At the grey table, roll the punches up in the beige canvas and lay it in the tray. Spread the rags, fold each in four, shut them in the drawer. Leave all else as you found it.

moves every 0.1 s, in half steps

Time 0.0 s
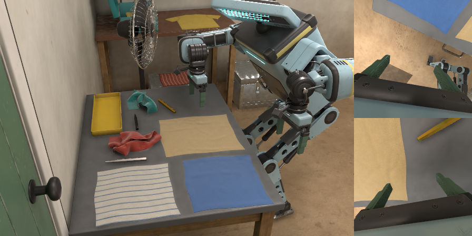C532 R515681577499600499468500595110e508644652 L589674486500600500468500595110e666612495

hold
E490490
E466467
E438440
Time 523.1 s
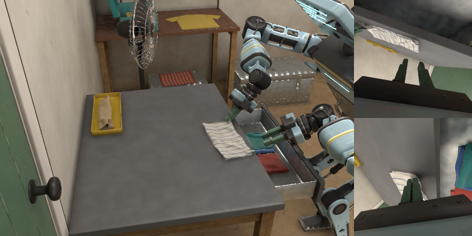C532 R546694554440577479577563513002e584624638 L572681501412546506502517402026e637664423

hold
R500500498502500500510 L498498498500500498500
R500500498502500500508 L496496497501500496500
L495494493501500494500
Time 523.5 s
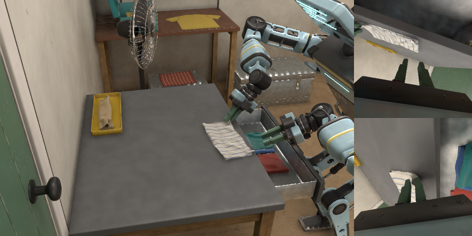C532 R546694554440577480577563513010e584623637 L572681501413548506503518402026e637663423

L493492491501500494500
R500500500500500500503 L494492489501500494500
R502500500500500500504 L492490487501500494503
R506496503 L487488480502498490500
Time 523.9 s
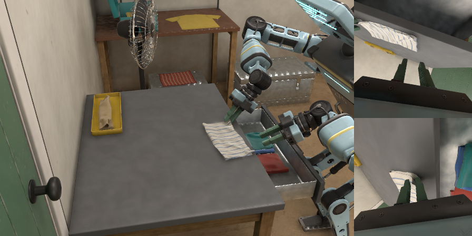C532 R546694554440577480577563513014e584623637 L570679498415552506504518402029e638660421

R512494504500500498500 L485486471505498485500
R515492505 L484484465507498481500
R520488503501500496504 L483482457507496481500
R522478502503498494500 L482482452507496481500
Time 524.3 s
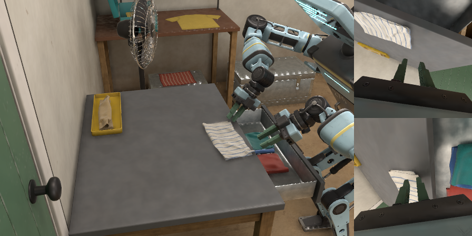C532 R550691555442579480578561514018e585622638 L566675490423563507509522403029e641654418

R520472501505494493504 L480486450505496481504
R518470501508492491500 L480490450505496483500
R514472498508494491500 L481490456505496485500e509478493
R509482497505496493500 L489494472502496488500
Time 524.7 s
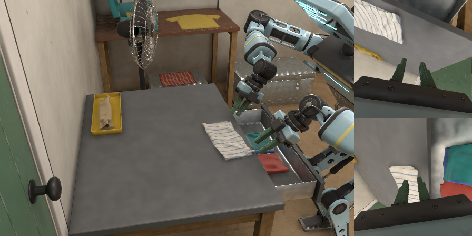C532 R553686555447583481580556520022e586617639 L562673480431572508514524404033e645649415

hold
L500500500500500500500
L500500502
R500498500500498500504 L500500498
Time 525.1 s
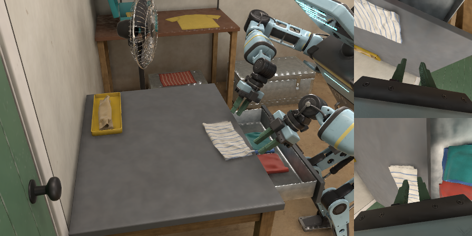C532 R554685555449584481581555521022e587616639 L562673479432573507515524404033e645649415

R498494498505488497500e504488499 L496498489501500496500
R497490493511478494507 L491496478501498494500
R496488487515472492500 L488496474501498492500
R494488485515470492504 L490496476501498492503
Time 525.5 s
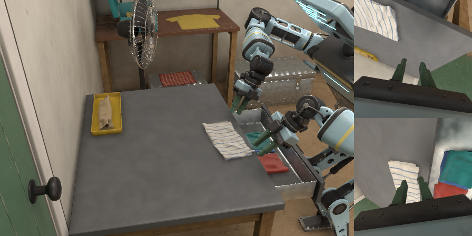C532 R553683553456588481578548540033e587614638 L560672475436576507517524405034e645648415

R493490483513470492500 L491496478501498492500
R493492481513472492503 L491498480501498492500
R491492478515472492500 L491498480501498492500
R490492476515470492503 L493498483501498492500
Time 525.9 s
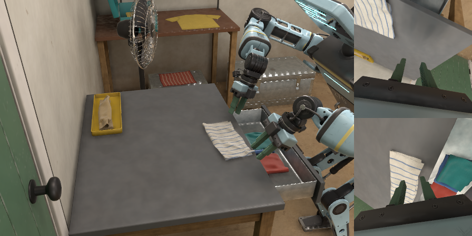C532 R552681549464591482571540558036e586613633 L558672471439579507520524405036e645647415

R488494476515470492500 L492498485501498492500
R488494476513470492504 L492496485501498492500
R488494476513470492500e494498463 L492496485501498492500
R488496476515472494503 L494498485501498492503
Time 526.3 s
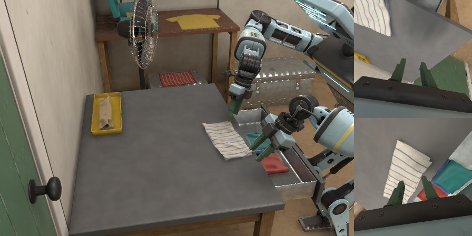C532 R549679543474596486556527579046e584613625 L556671467445583507523524406036e644646415

R488496476515472494500 L494500485502498490500
R488498476515472492504 L494498485502498490500
R488498478513472492500 L492498485501498492500
R491498480513470492500 L492498485501498492500
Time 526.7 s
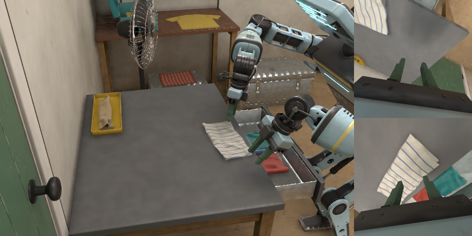C532 R546679538482598492538514591050e583615615 L555671463451587508526523406039e642645416

R491500482511470494500 L492498485501498494500
R491502482507468493504 L494498485501498494500
R491504482505468493500 L494498485501498494500
R491506482505468493500 L492496485501498494503
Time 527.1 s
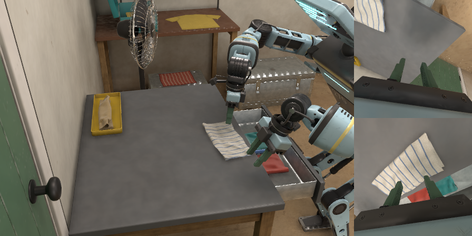C532 R545679535488599495518507598054e582619608 L553670460454589508528523407039e641644417

R493508483505470493500 L492498485501498494500
R492510485505470495504 L494498485501498496500
R492512485505468495500 L494498487501498496500
R490512484505468493500 L494498487501498494500
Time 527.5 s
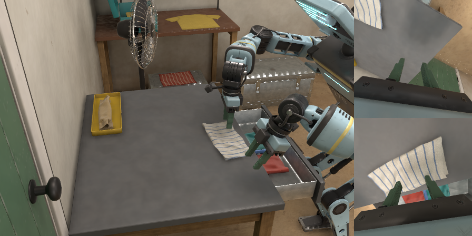C532 R543682530495600497491502600058e582623601 L552670457458590508531522407042e640644418

R490512484505470493500 L494498487499498494500
R492514485505470493500 L494498487499498494503
R495508491503482496500 L495498491
hold
